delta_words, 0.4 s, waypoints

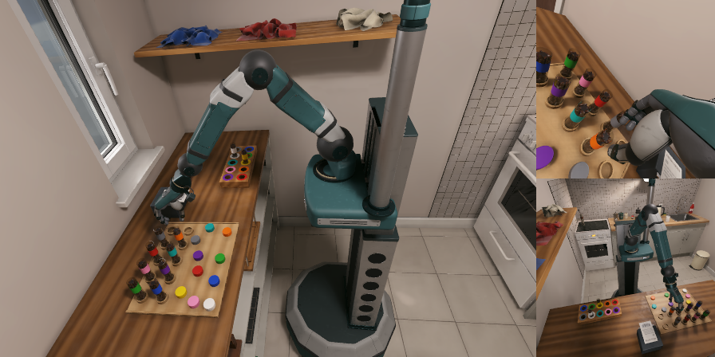R -405 723 714, 0 100 0, -99 0 -13, 37, tips 15 21 124, 21 73 125, 4 73 126. Base. Camera 870, -6 62 78, 100 10 0

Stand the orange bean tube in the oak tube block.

R left 3 down 10 near 9 tipaway 0 open 1t500500500i500500500m500500500 B500500500
